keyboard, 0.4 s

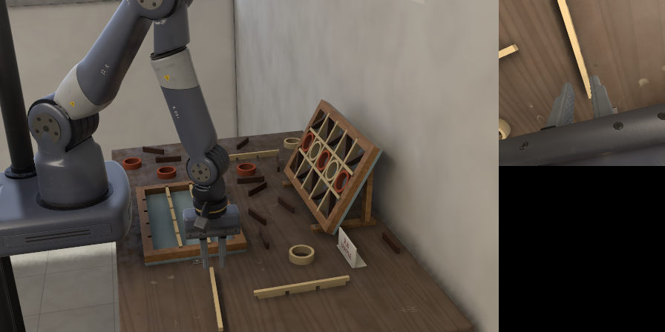R -90 699 1085, 0 100 0, -99 0 -15, 23. Base. Camera 755, -1 41 91, 100 2 0

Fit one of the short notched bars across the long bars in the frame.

> d2 f6 s33
